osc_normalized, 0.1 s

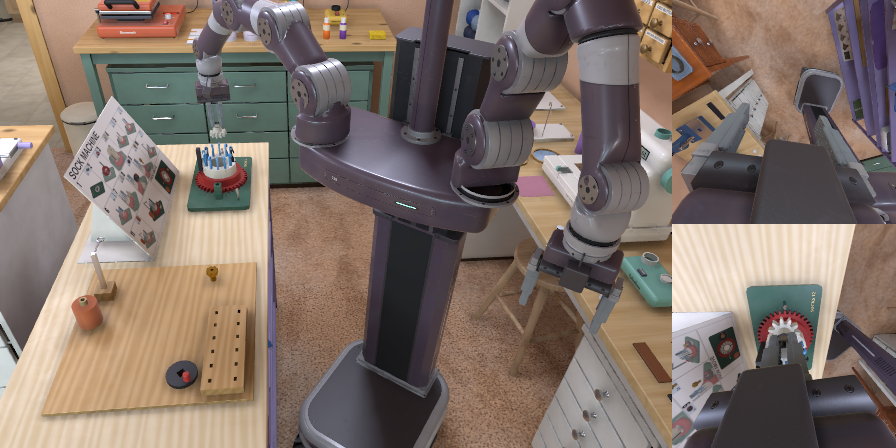R -113 -677 997, 0 1 -100, -73 69 0, 13. L 271 388 1154, 0 0 -100, 0 -100 0, 94. Base. Camera 924 372 1738, -68 -40 -62, -53 85 3

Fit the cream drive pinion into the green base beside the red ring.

[-0.025, -0.013, -0.096, 0.002, 0.000, -0.047, 1.00, -0.002, -0.002, 0.001, 0.000, 0.000, 0.000, -1.00, 0.000, 0.000, 0.000]
